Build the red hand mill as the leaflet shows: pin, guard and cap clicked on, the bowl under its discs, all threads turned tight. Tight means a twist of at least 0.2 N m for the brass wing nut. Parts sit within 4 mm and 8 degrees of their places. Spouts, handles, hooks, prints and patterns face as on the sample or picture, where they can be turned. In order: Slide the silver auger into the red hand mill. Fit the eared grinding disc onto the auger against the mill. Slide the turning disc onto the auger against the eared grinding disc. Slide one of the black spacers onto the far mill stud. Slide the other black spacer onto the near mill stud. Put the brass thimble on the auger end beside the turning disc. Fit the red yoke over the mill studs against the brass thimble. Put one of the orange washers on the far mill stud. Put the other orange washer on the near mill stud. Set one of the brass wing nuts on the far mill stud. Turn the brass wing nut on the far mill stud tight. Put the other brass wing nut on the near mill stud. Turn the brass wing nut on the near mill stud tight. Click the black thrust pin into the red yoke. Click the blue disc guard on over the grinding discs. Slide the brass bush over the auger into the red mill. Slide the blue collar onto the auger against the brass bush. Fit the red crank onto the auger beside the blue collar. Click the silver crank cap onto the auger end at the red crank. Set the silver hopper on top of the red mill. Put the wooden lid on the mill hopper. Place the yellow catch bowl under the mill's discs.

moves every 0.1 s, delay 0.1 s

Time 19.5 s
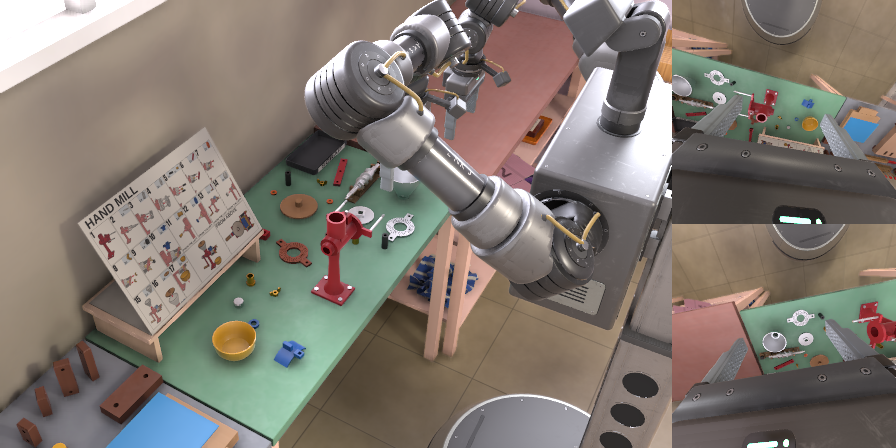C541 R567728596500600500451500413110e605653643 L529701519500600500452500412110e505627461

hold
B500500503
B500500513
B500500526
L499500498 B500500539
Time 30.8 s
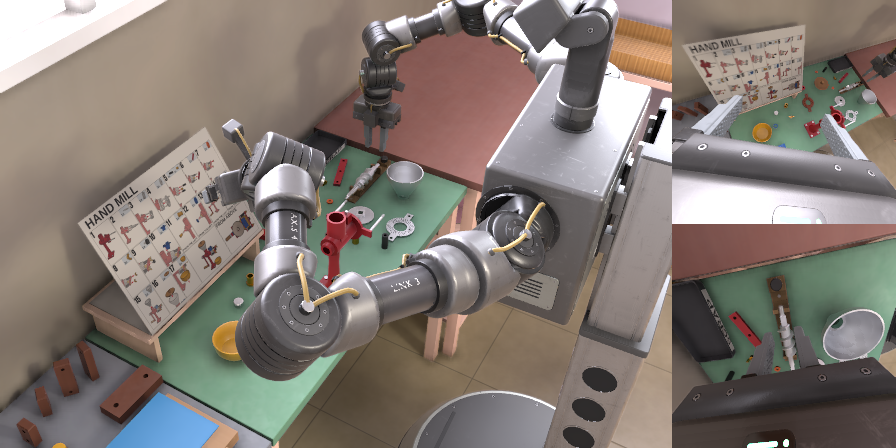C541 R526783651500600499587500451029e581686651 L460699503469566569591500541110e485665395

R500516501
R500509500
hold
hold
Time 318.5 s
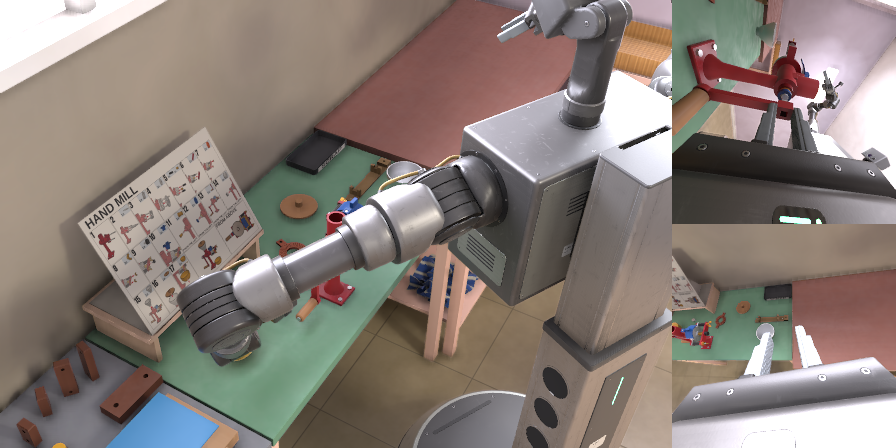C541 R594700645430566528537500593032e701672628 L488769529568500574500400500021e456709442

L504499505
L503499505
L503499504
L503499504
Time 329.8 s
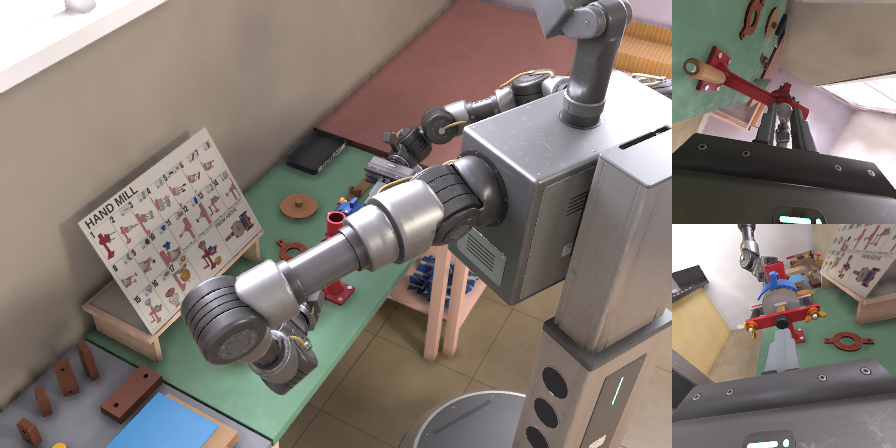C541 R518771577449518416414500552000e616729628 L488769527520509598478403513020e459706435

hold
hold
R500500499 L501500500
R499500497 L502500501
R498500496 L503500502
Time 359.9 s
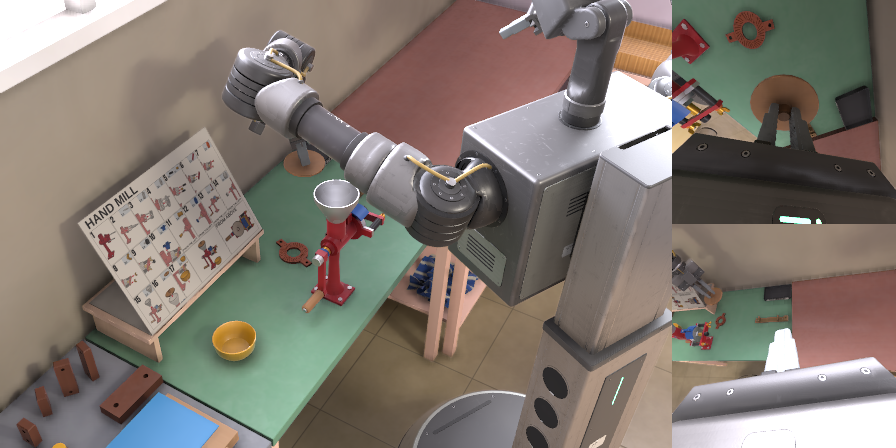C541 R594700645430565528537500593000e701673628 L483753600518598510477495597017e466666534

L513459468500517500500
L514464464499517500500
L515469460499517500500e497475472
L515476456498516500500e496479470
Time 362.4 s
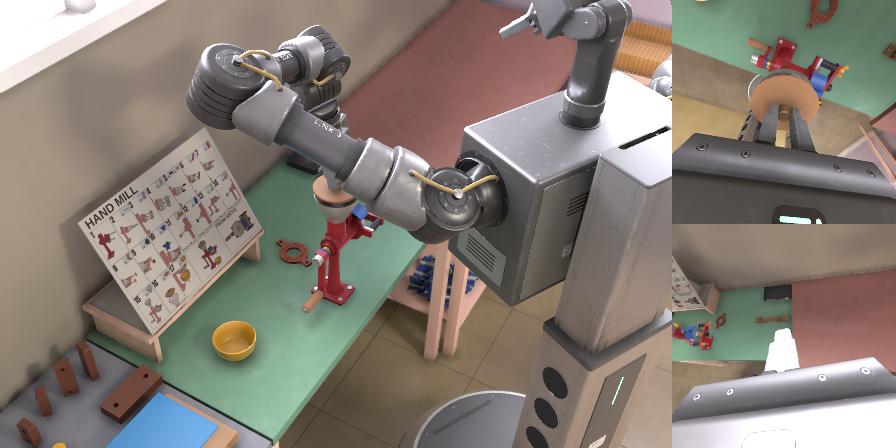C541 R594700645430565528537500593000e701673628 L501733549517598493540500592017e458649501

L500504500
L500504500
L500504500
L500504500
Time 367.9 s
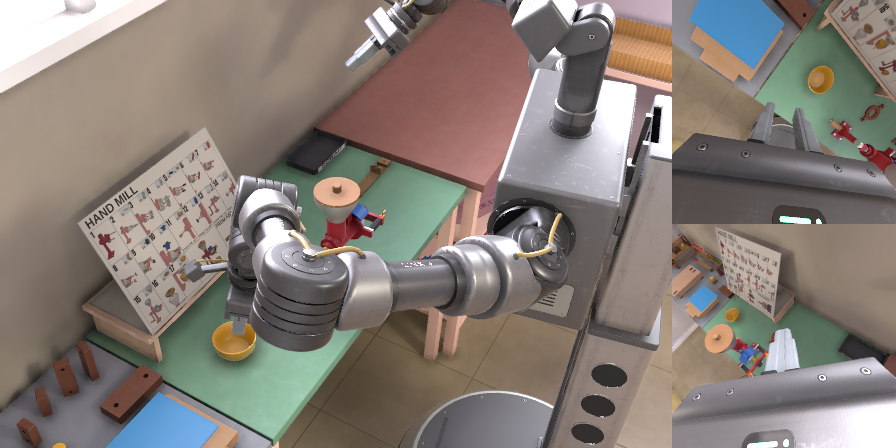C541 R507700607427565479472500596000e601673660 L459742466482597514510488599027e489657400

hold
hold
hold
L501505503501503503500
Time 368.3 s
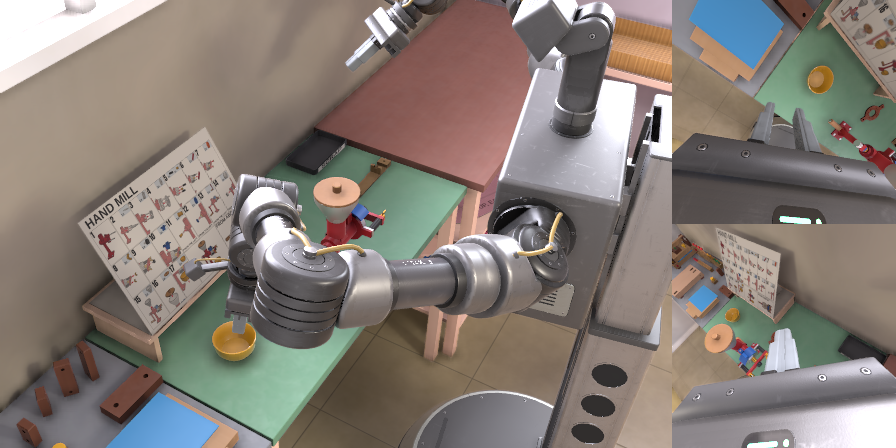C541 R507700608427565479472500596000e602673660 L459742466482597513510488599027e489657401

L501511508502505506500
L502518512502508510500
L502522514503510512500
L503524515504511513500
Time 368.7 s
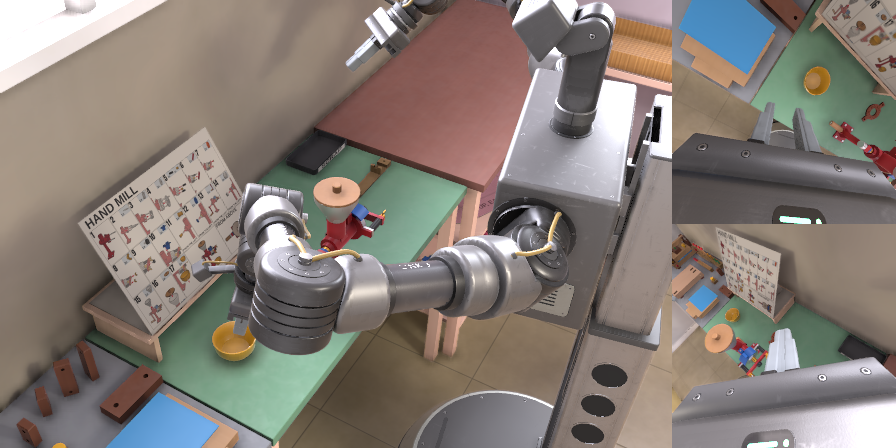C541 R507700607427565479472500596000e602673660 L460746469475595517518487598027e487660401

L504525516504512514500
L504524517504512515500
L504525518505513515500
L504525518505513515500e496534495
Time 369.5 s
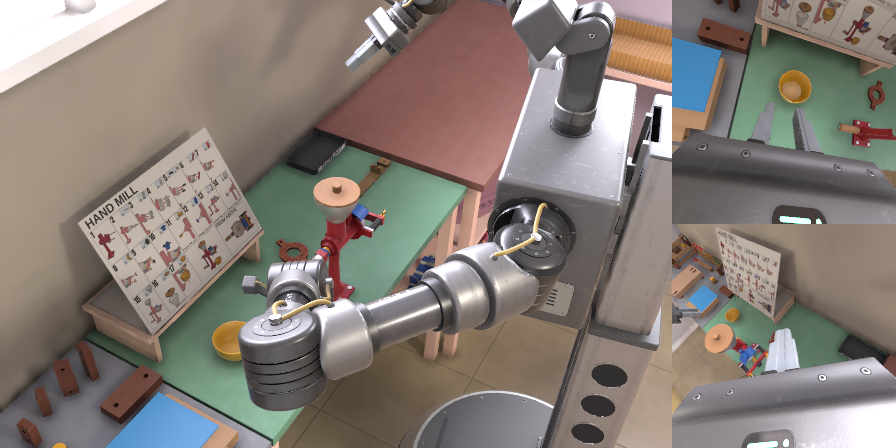C541 R507700608427565479472500596000e602673660 L463767484449576541555492583027e483687398

L505523516505512515500e521560480
L505523516505512515500e521558487
L504523516504512515500
L503521516504512515500
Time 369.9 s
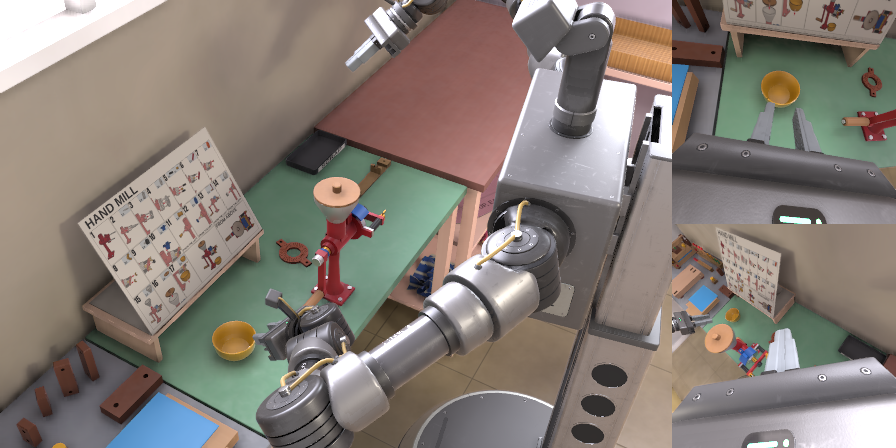C541 R507700607427565479472500596000e602673660 L465778491443562555570501571027e490711391

L502519516505511514500
L498519517504508511500
L494517518503506508500
L492513517
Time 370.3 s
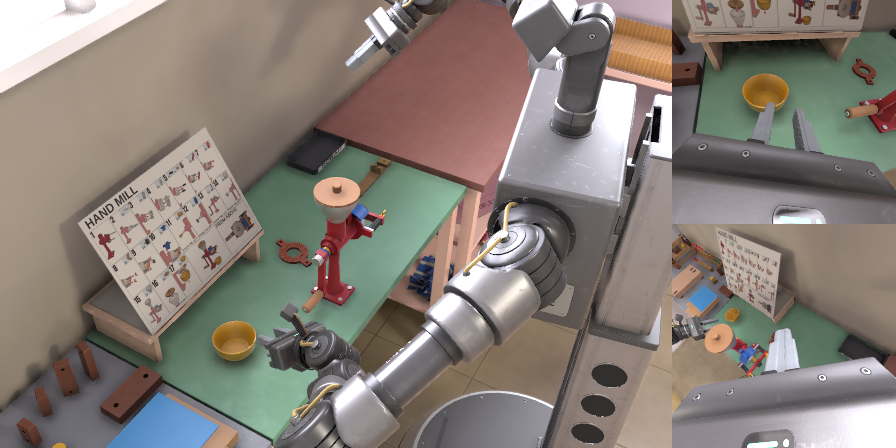C541 R507700607427565479472500596000e602673660 L466787498442548566578512561027e494726394

L492509513
L495504507
hold
hold
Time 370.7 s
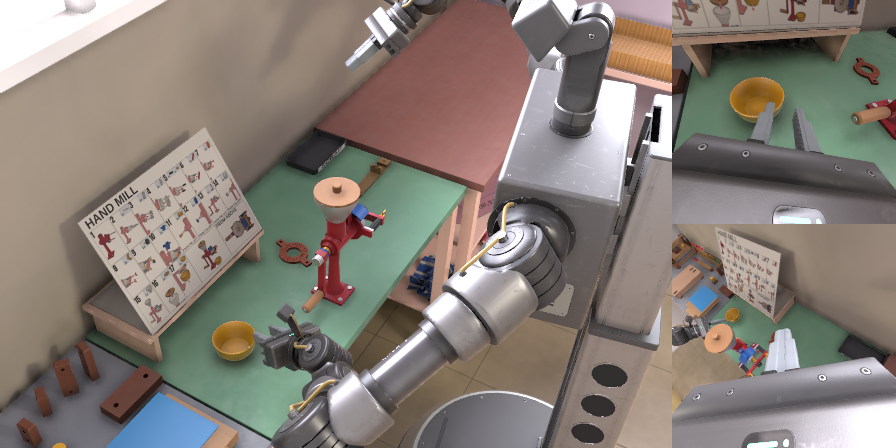C541 R507700608427565479472500596000e602673660 L463791503442545568580513559027e493730400

hold
hold
L493504506
L488507511500501501500
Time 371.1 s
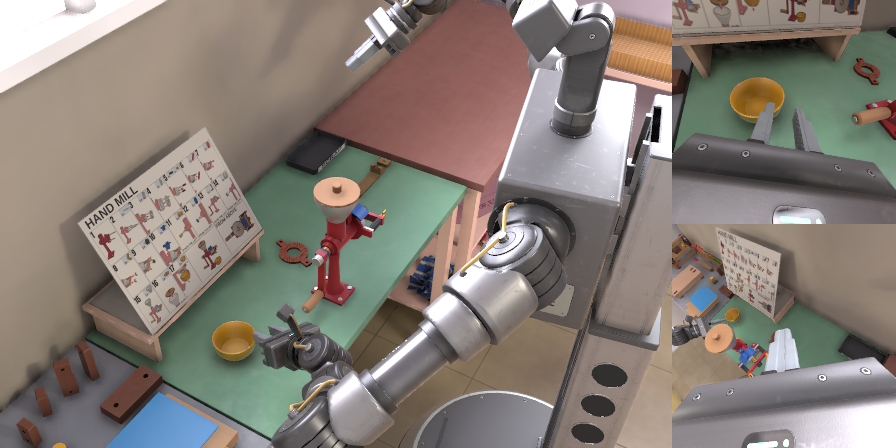C541 R507700607427565479472500596000e602673660 L462792504442545568580513559027e493731401

L486509514
L487509514
L489508512
L492506510e494501513
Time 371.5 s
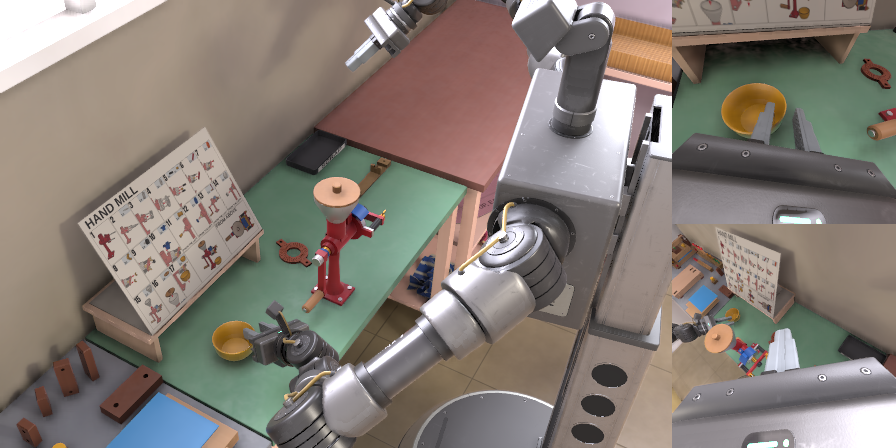C541 R507700608427565479472500596000e602673660 L456796510442545569580514558027e490733407

L496503505
hold
hold
hold
L500500500
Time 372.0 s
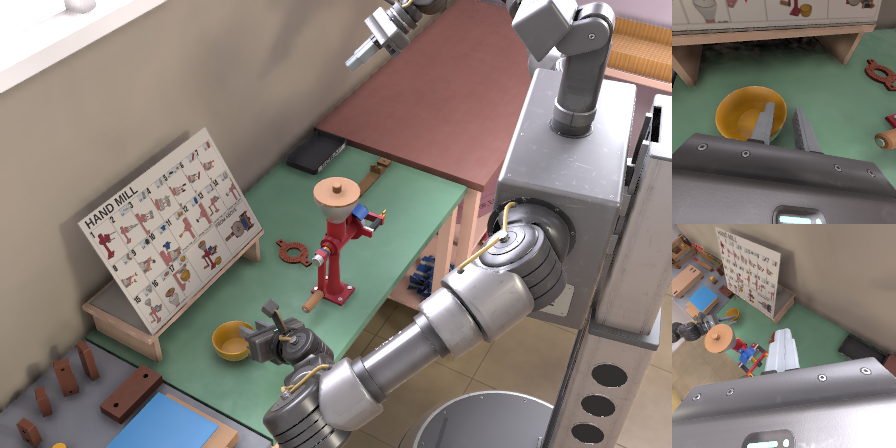C541 R507700607427565479472500596000e602673660 L455797511442545569580514558027e489733409

L500500500500500500494
hold
hold
L500500500500500500494
hold
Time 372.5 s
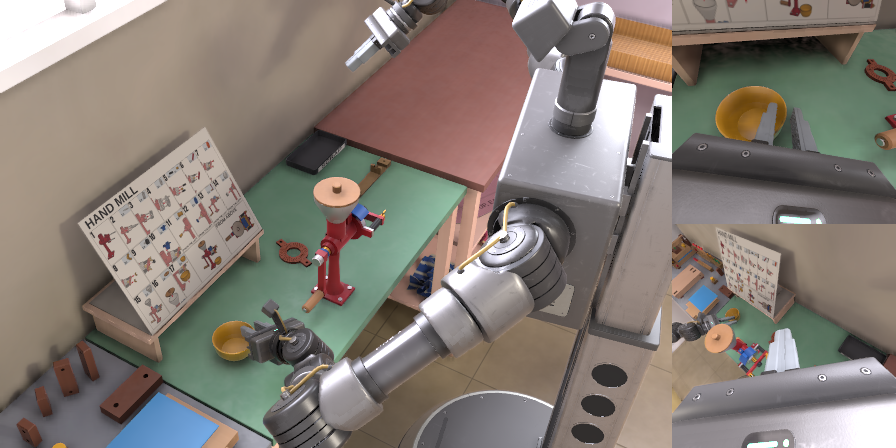C541 R507700607427565479472500596000e602673660 L455797511442545569580514558021e489733409

L500500500500500500495
hold
L500500500500500500497
hold
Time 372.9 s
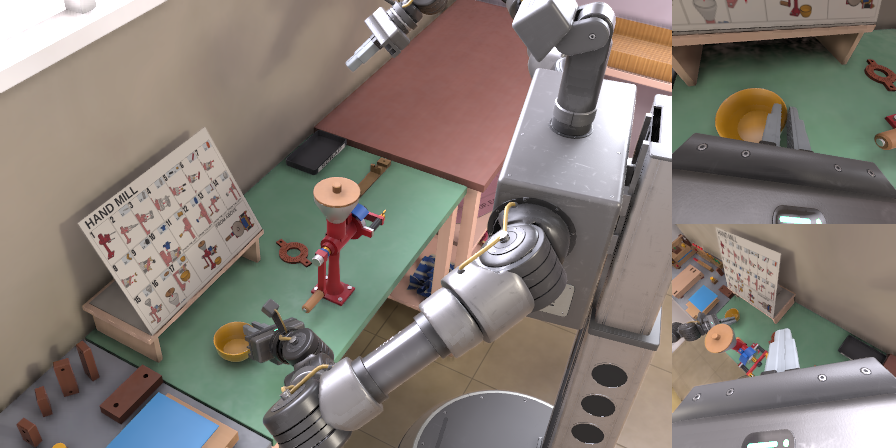C541 R507700607427565479472500596000e602673660 L455796511442545569580514558010e489733409

L500500500500500500497
hold
hold
hold
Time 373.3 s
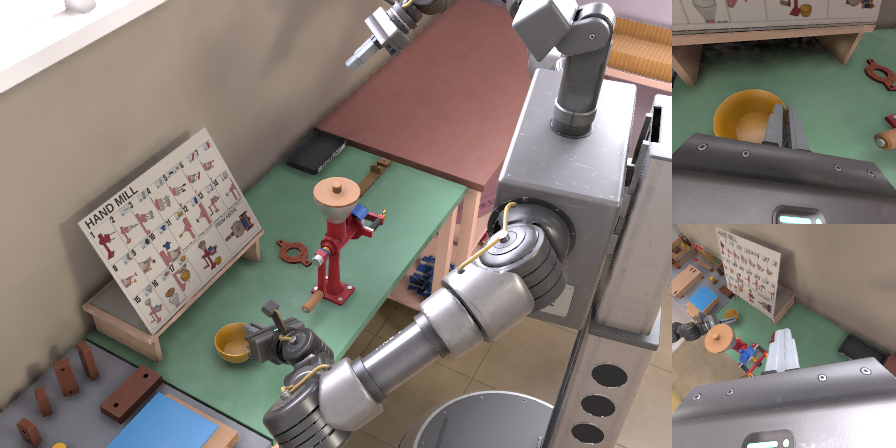C541 R507700607427565479472500596000e602673660 L455796511443545569580514558006e489732409

hold
L500489500
L501477500
L505468501500501501500
L514466501501503501500
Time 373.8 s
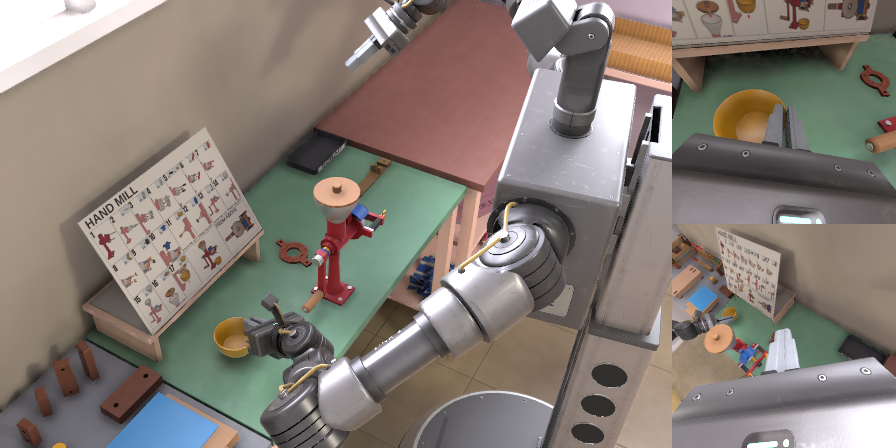C541 R507700607427565479472500596000e602673660 L456790511443545569580514558006e489730407

L525472502502507502500
L537481503502510503500
L547489503503513503500e508504490
L554493504503515504500e510508490
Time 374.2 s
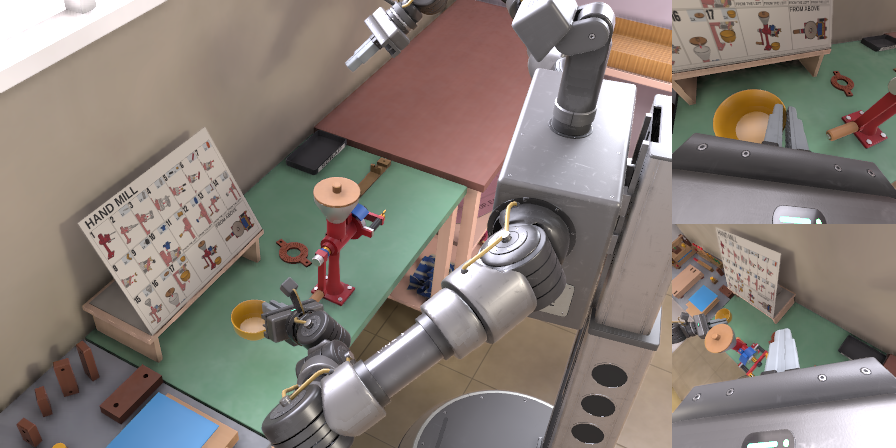C541 R507700607427565479472500596000e602673660 L468780512449542576586515549006e490726402

L556494504503515504500e512512491
L558495505504515504500e511514494
L557497509503514503500
L556499515502513502500
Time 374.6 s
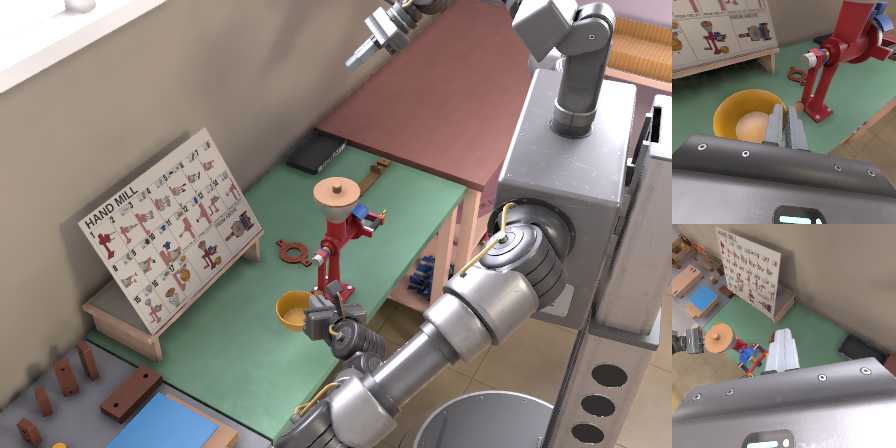C541 R507700607427565479472500596000e602673660 L492778514465535587594518530006e494731398

L553503521501511501500
L550506527500510501500
L543509532498507500500e503530537
L539511537497505499500e503531545
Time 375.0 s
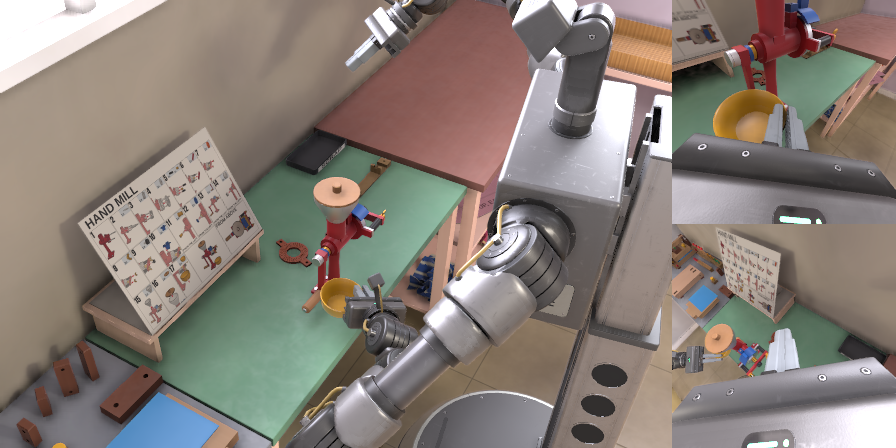C541 R507700607427565479472500596000e602673660 L514780524479534591597519515006e497742405

L534514541496502498500e506532549
L530516543496501497500e509530552
L527515542496500497500e510525551
L524514539496500498500
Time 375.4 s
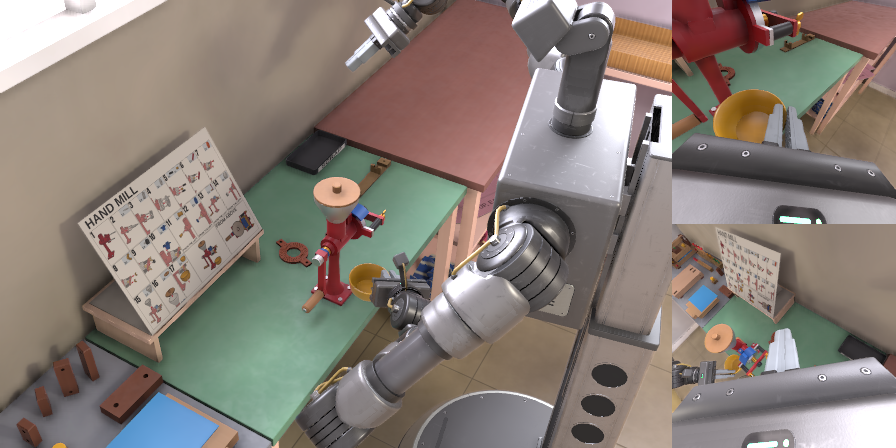C541 R507700608427565479472500596000e602673660 L529786541483540590598516511006e500755425

L516512534497500498500
L505510530497500499500
L489507527
L476506524
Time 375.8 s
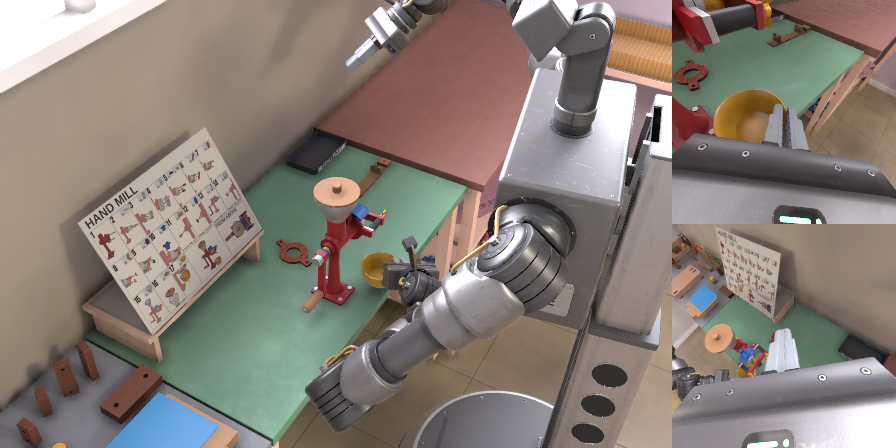C541 R507700607427565479472500596000e602673660 L534791556484545588598514511006e503760443

L470504522
L469503520e481479514
L476502515
L484501510
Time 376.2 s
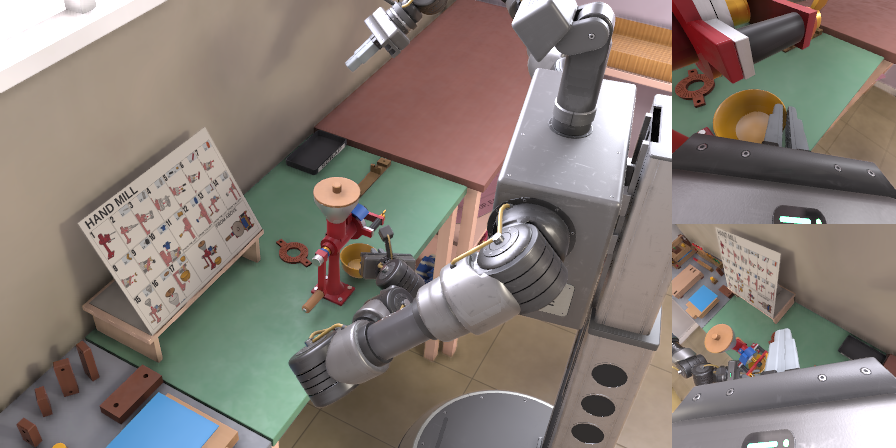C541 R507700607427565479472500596000e602673660 L521793566484545588598514511006e496753450

L493500505
L497499501500500500500
hold
hold
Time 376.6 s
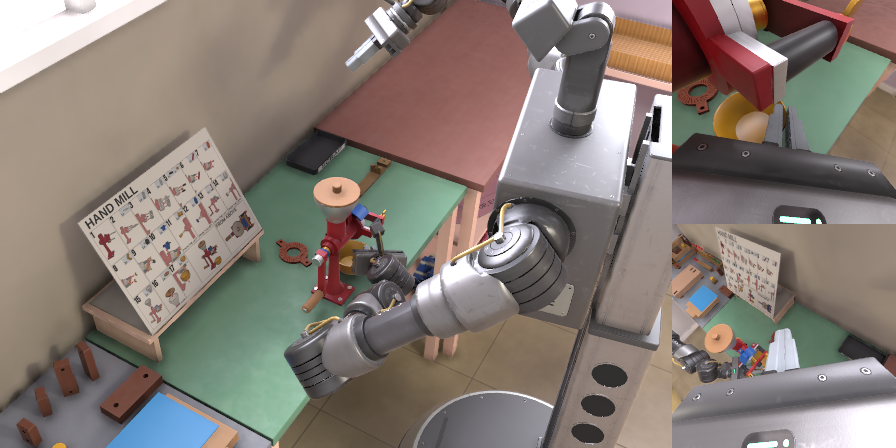C541 R507700607427565479472500596000e602673660 L519794568484545588598514511006e494751452

hold
L500502498499500501500
L499504497498500501500
L499507498498500500500
L499507499
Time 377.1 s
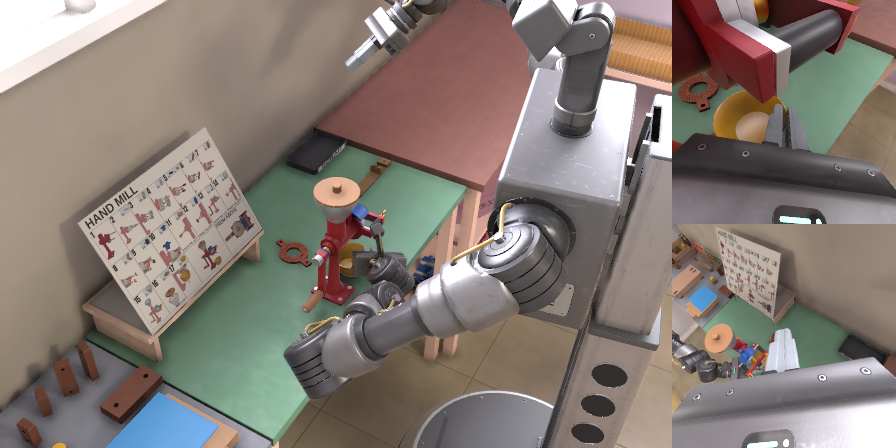C541 R507700608427565479472500596000e602673660 L518795567484547587598515510006e494751452

hold
L500501500
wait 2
L500501500500500500514
hold
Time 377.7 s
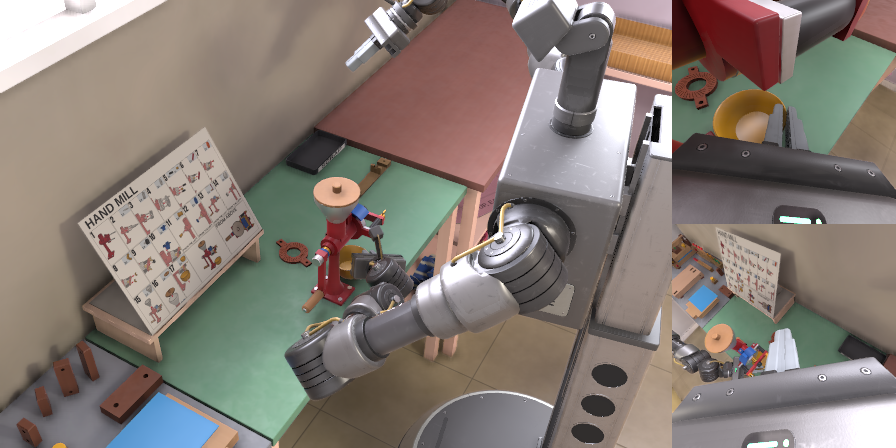C541 R507700607427565479472500596000e602673660 L518797567484547587598514510006e494751452

hold
hold
hold
hold
L502492491
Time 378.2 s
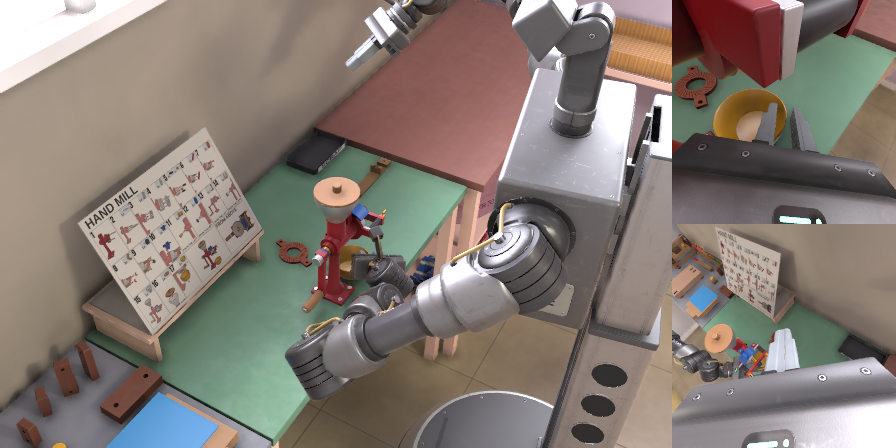C541 R507700607427565479472500596000e602673660 L518797567484547587598514510020e494751452

L504484480
L508480469
L512478462
L517480457
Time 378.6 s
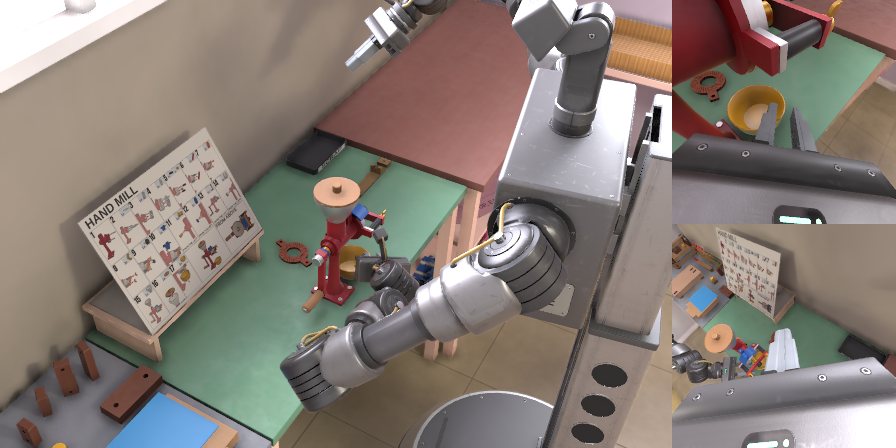C541 R507700608427565479472500596000e602673660 L521790557484547587598514510020e493750445

L520483455
L520486458
L517489464
L512492474
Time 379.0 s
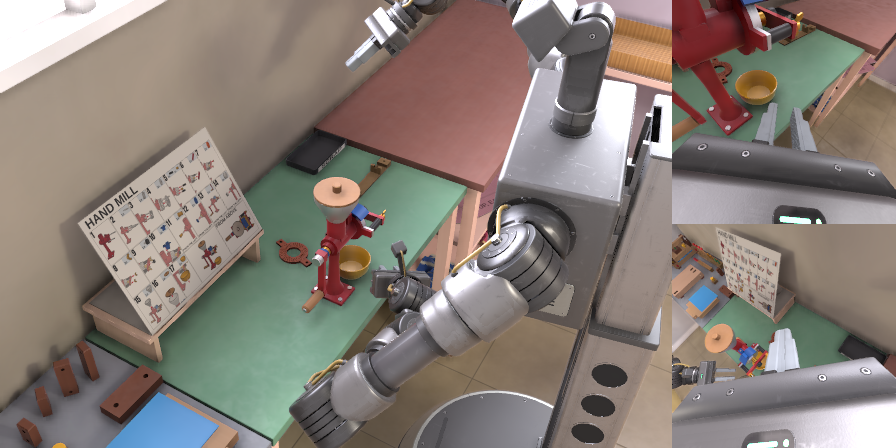C541 R507700607427565479472500596000e602673660 L529783539484547587598514510020e497753428

L508495484e510505485
L504498492
hold
L501500500
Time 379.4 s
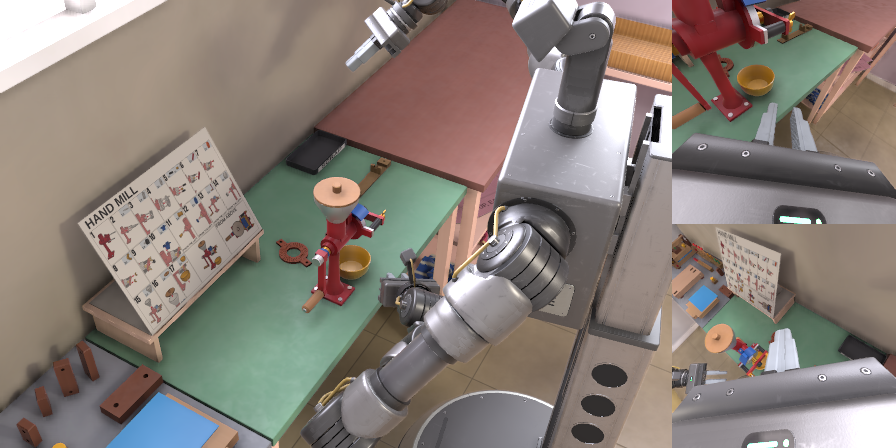C541 R507700608427565479472500596000e602673660 L531781533484547587598514510020e502755421

hold
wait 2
R500500500500500500540
hold
hold
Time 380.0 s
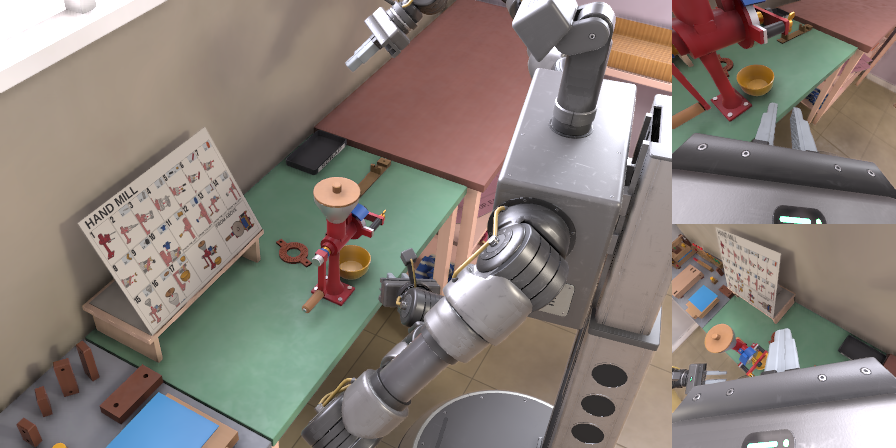C541 R507700607427565479472500596002e602673660 L531781533484547587598514510020e502756421

hold
hold
hold
hold
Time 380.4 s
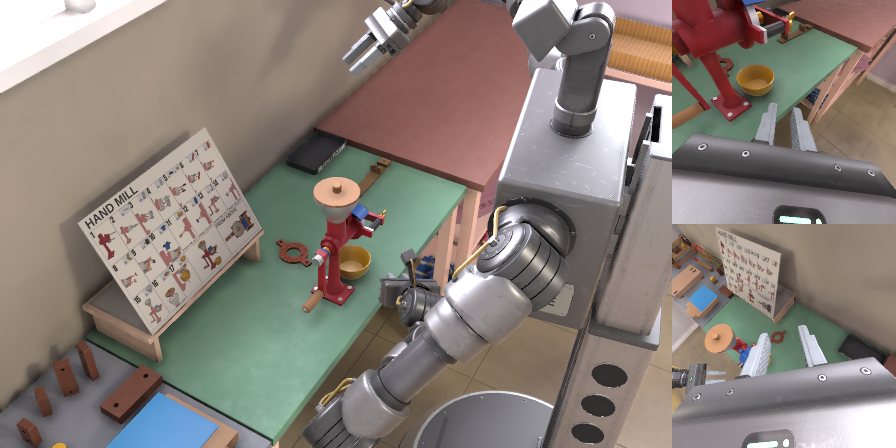C541 R507700607427565479472500596040e602673660 L531781533484547587598514510020e502756421

hold
hold
hold
hold
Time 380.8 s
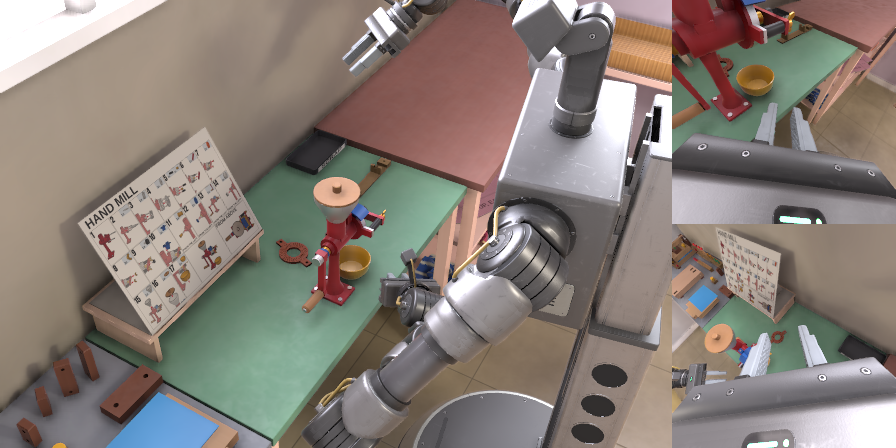C541 R507700607427565479472500596040e602673660 L531781533484547587598514510020e502756421

hold
hold
hold
hold
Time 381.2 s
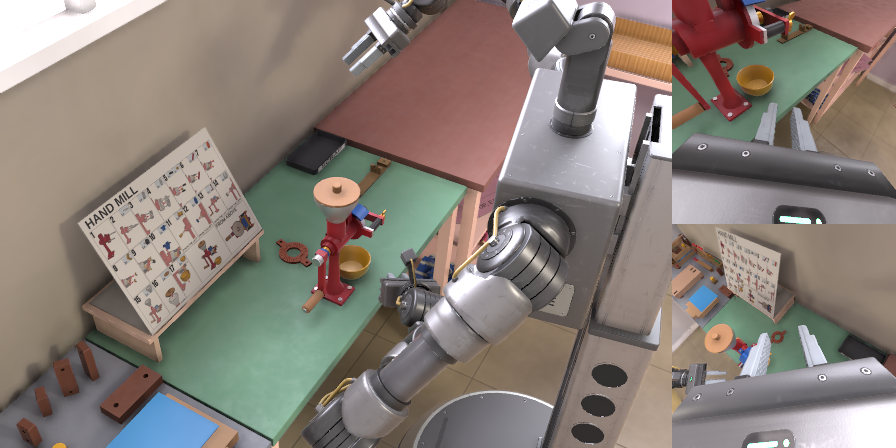C541 R507700607427565479472500596040e602673660 L531781533484547587598514510020e502756421

done
